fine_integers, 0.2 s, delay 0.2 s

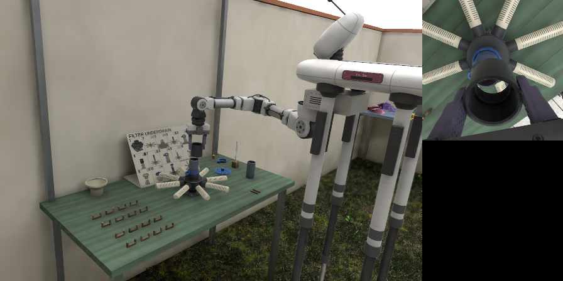R 704 254 249, 0 0 -100, -50 -87 0, 59. Base. Camera -409 1358 744, 65 -71 -28, -72 -69 6
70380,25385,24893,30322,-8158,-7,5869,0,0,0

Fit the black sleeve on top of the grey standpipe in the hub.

70949,26376,22869,30334,-8166,17,4890,0,6,-1
